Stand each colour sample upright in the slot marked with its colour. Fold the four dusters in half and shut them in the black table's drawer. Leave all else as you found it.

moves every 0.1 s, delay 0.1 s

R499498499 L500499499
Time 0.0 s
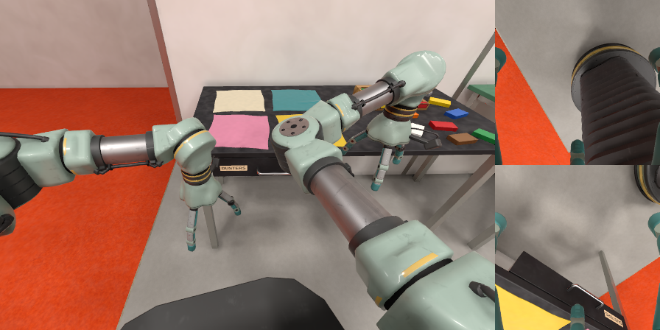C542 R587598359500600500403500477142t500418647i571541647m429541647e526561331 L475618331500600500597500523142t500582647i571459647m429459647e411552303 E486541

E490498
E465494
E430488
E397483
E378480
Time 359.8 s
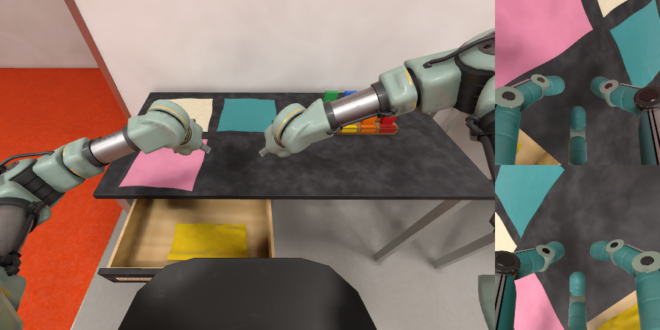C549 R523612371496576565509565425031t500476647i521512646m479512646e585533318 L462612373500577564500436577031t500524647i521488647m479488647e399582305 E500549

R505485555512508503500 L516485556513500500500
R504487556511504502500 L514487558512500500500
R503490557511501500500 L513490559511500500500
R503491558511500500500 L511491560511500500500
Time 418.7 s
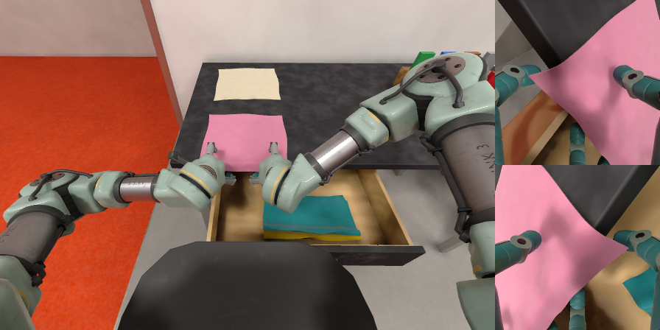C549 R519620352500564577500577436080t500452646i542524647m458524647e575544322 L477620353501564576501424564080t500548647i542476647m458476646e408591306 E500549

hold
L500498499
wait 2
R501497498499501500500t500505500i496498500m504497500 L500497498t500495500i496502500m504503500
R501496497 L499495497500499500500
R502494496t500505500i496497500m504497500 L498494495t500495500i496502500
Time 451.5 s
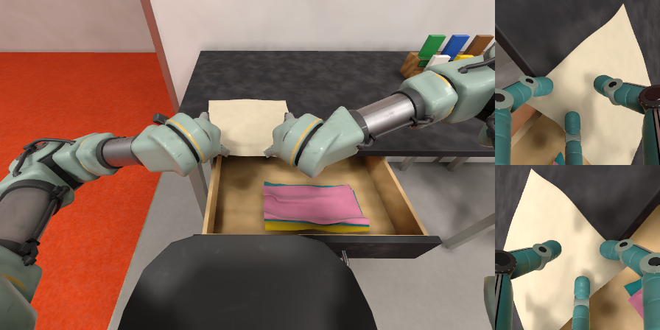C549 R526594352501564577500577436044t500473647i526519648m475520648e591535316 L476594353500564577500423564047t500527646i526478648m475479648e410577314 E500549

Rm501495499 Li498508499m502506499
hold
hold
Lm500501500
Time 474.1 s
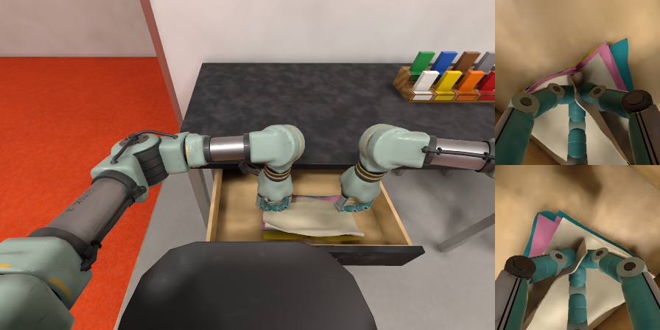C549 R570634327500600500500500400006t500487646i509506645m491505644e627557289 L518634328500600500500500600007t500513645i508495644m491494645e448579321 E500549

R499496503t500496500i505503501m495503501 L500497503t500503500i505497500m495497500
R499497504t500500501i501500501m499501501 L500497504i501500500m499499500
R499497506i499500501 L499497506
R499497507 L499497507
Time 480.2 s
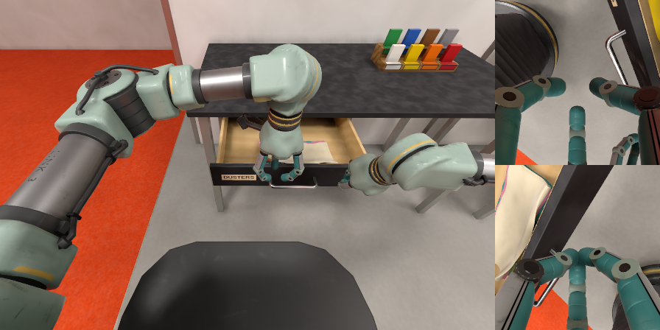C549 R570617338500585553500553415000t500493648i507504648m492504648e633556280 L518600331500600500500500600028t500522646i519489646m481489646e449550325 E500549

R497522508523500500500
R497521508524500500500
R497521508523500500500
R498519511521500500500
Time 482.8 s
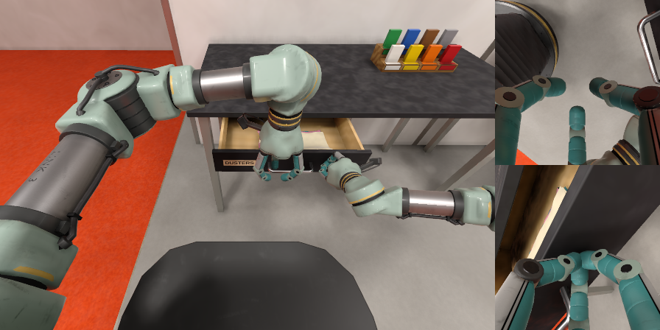C549 R569631369500547588499588453000t500498644i505506646m494506646e626576287 L518600331500600500500500600028t500522646i519489646m481489646e449550326 E500549

R499499547e481493525
R499499547t500522486m530480474
R499500547
R499500545i470479473
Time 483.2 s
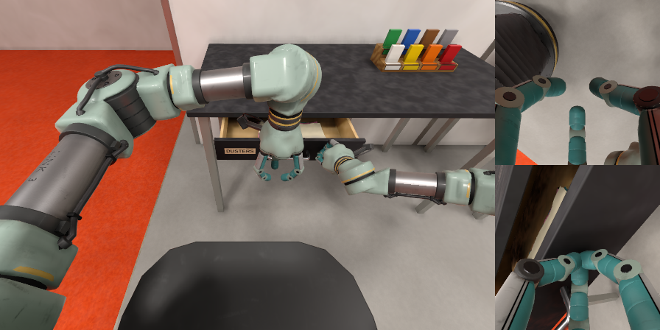C549 R569631383500547588499588453000t500498644i505506646m494506646e621574294 L518600331500600500500500600028t500522646i519489646m481489646e449550326 E500549

R499500543t500522485
R499500540
R499500537
R499500533
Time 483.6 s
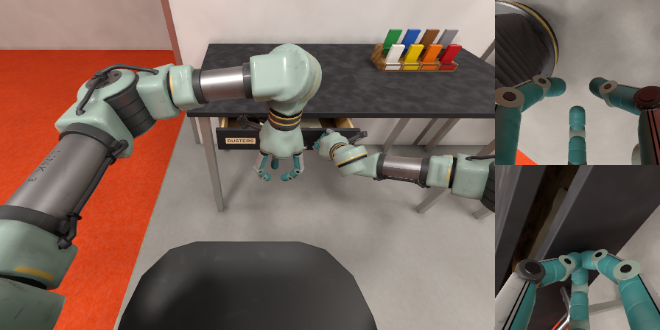C549 R569631396500547588499588453000t500498645i505507647m495506646e615573300 L518600331500600500500500600028t500522646i519489646m481489646e449550326 E500549

R499500530
R499500526
R499500522
R499500518
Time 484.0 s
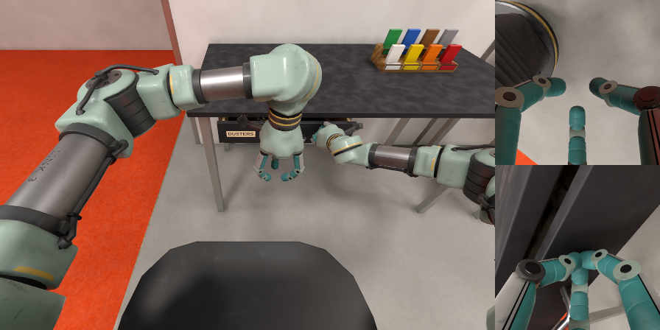C549 R569631405500547588499588453000t500498645i505507647m495506647e610572304 L518600331500600500500500600028t500522646i519489646m481489646e449550326 E500549

R499500514
R499500512
R499500510
hold
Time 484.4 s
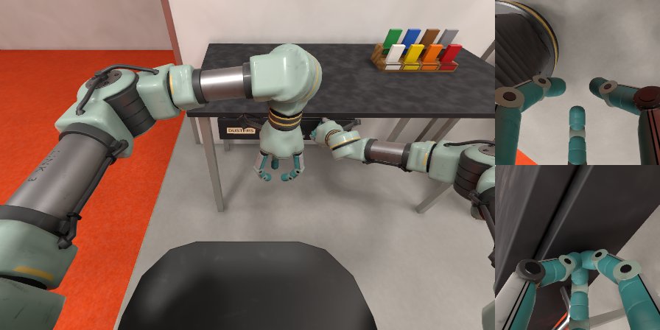C549 R570631409500547588499588453000t500499645i505507647m495506647e607572306 L518600331500600500500500600028t500522646i519489646m481489646e449550325 E500549

hold
hold
hold
R499500505
R499500507
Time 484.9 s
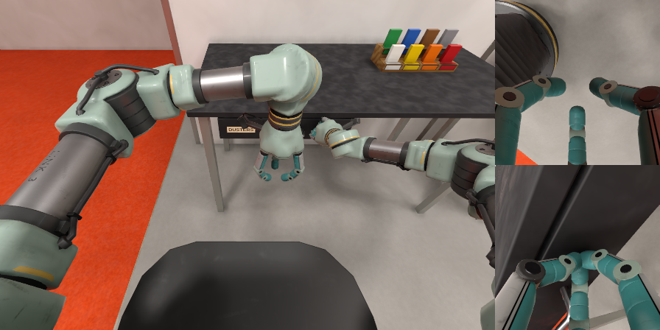C549 R570631410500547588499588453000t500499645i505507647m495506647e606572307 L518600331500600500500500600028t500522646i519489646m481489646e449550325 E500549

R499500508
R499500508
R499500507
hold
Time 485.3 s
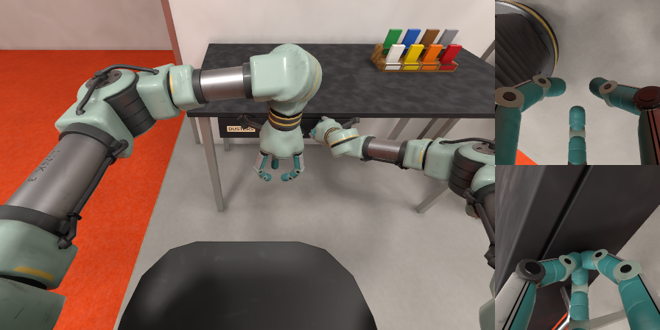C549 R570631411500547588499588453000t500499644i505507647m495506647e606572308 L518600331500600500500500600028t500522646i519489646m481489646e449550326 E500549

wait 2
R499500507
R499500509
hold
Rm530479473
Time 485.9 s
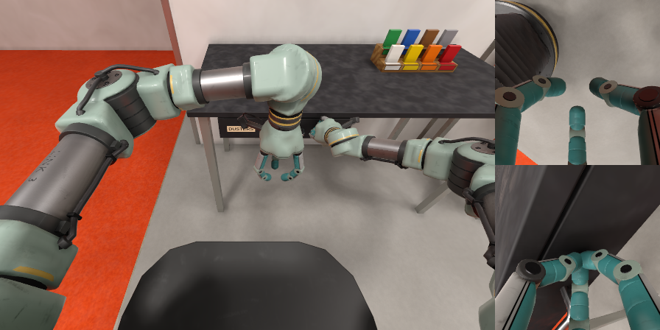C549 R570631412500547588499588453000t500499644i505507647m495507646e605572308 L518600331500600500500500600028t500522646i519489646m481489646e449550326 E500549

R499500509
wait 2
R499500504t500514492i476482481m524483481 L494499500501500500500t500509500i508495500m492496500
R499499497t500479508i508501503m492501503 L489499500t500517500i516491500m485492500
R500497488t500438508i544522507m456522507 L481498499502500500500t500525500i522488500m478488500
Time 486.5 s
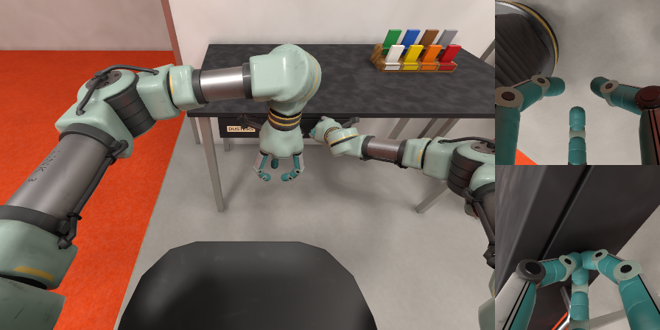C549 R569631412500547588499588453000t500499645i505507647m494507647e605572308 L518600331500600501500499600035t500526647i522487646m478487646e449550326 E500549

R499494479t500422503i560531502m441531502 L475497498503500500500t500527500i524486500m476486500
R499488473499500500500t500417496i554529499m447529499 L468495496505500500500t500527500i525486500m475485500
R498480471498500499500t500424487i535519492m465520492 L464494495506500500500t500527500i525485500m475485500
R498479471495500499500t500434480 L461495496507500500500t500528500i525485500m475485500
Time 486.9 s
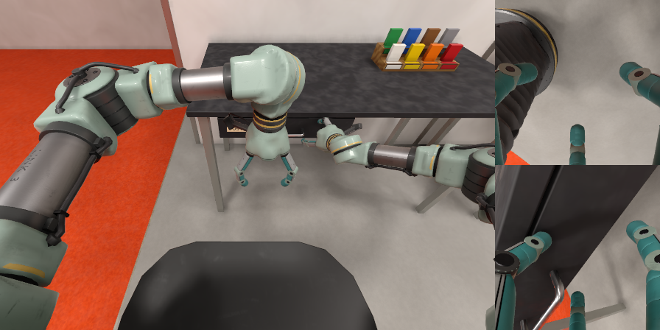C549 R569632403500549587499587451108t500451654i560535652m441534651e610572304 L510599330500600504500496600099t500559647i549471647m451471647e441549325 E500549

R497479470494500499500t500449477 L460496497507500500500
R496487465492500500500t500490495e514480492 L460497498508500500500t500509499e462503493
R497487463492500500500t500514508 L460497497508500500500t500503499
R497486463492500500500t500520513 L461497497508500500500i501500500
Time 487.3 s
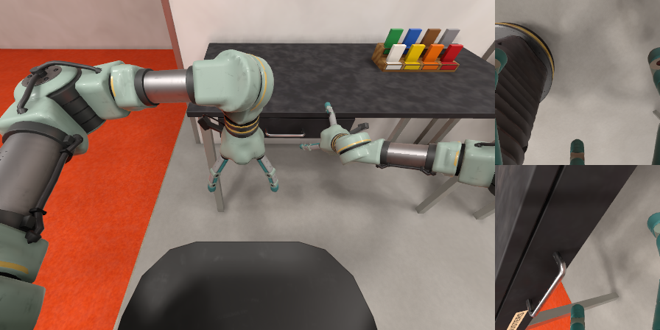C549 R569626393501555584499584445142t500398635i570541647m429541647e616566300 L497598330500599513500487599142t500581647i571459647m429459647e429547323 E500549

R496485463492500500500t500516509 L461496498507500500500t500501500
R496483465491500500500 L462497499507500500500
R495482466490500500500 L463497501507500500500
R495478467490500500500 L464498501507500500500
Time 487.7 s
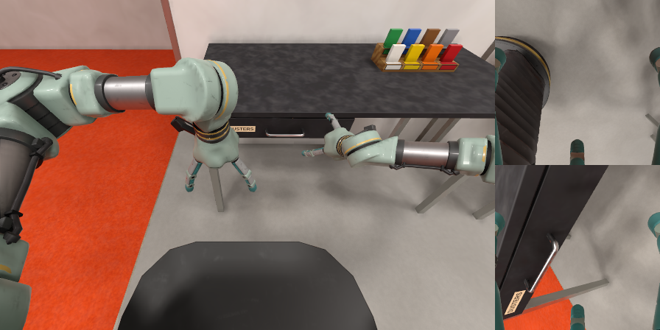C549 R568622381500562578499578438142t500417647i571541647m429541647e620560297 L485597330500598521500479598142t500583647i571459647m429459647e417548320 E500549

R495477467489500500500 L465498502507500500500
R495475467489500500500 L466498502507500500500e468509484
R495475468489500500500 L466498503508500500500e469512484
R494475468489500500500 L466498503508500501500
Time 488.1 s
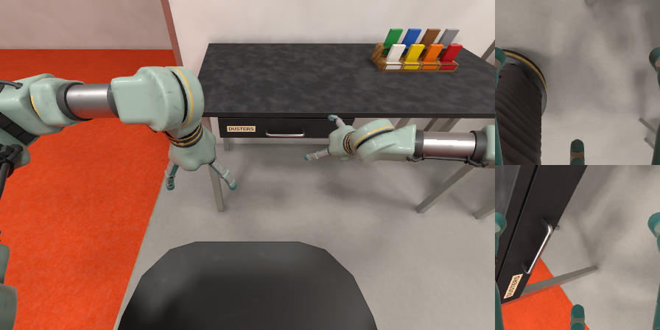C549 R567615371500571570499570429142t500418647i571541647m429541647e623553294 L474597331501596529500471596142t500582647i571459647m429459647e405549315 E500549

R495475468489500500500 L466498503508500500500
R495475468488500500500 L466498503507500500500
R495475468488500500500 L467498503507500500500
R494476469489500500500 L468498503507500500500
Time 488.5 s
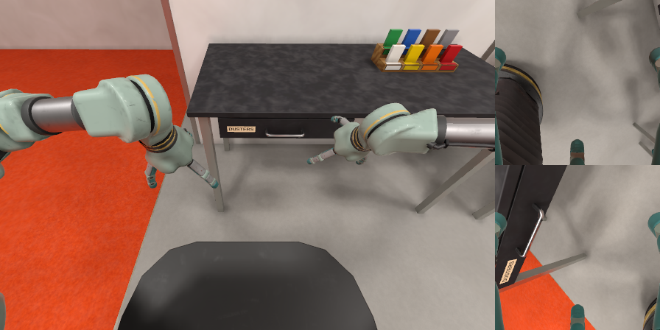C549 R565608360500579561499561421142t500418647i571541647m429541647e625545292 L463597333501593537500463593142t500582647i571459647m429459647e395553309 E500549

R495477471490500499500 L469498503507500501500
R496480474491500499500 L472498502506500500500
R496482478492500500500 L476498502505500500500
R497486483493500500500 L482498501504500500500
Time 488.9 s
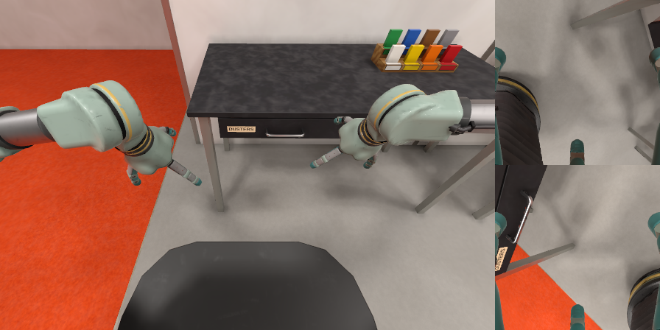C549 R564602351500586552499552414142t500418647i571541647m429541647e625538291 L453597334500590544500456590142t500582647i571459647m429459647e386556301 E500549

R498489487 L487499501503500500500
R499493492497500500500 L493499500
hold
R500498498 L499498499
